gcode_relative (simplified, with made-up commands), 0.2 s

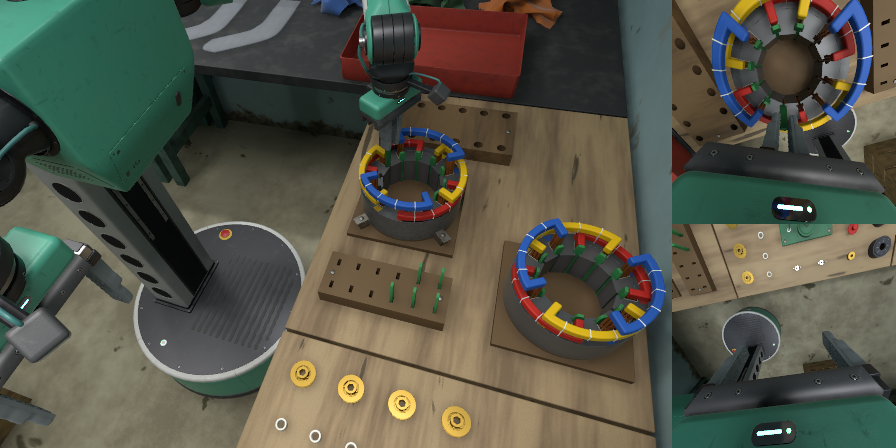R 372 -397 361, 0 0 -100, 0 -100 0, 110. L 530 154 153, 0 -1 -100, -48 -87 1, 12. Base. Camera 679 -437 729, -26 53 -81, 94 32 -9

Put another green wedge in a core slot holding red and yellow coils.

T2 G91 G1 X0.1 Y-0.1 Z-9.0 A0.0 B0.0 C0.0 S7.3
